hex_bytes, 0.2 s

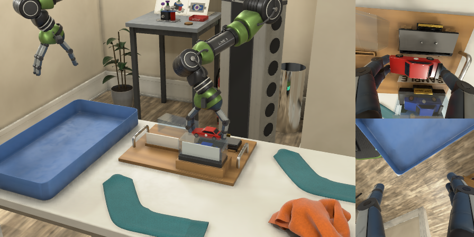R -448 484 1495, 0 100 0, -77 0 -64, 126, tips 0 -75 146, 12 74 147, -12 74 147. L 85 633 1243, 0 100 0, 90 0 -43, 92, tips 0 53 146, 12 -56 147, -12 -56 147. Base. Camera 705, -1 42 91, 100 2 0

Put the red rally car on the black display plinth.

8017FB7FD8008008000008008008008008008008008008009278B97FE7FB7FA7DB63D800800800800800800800800800800800800
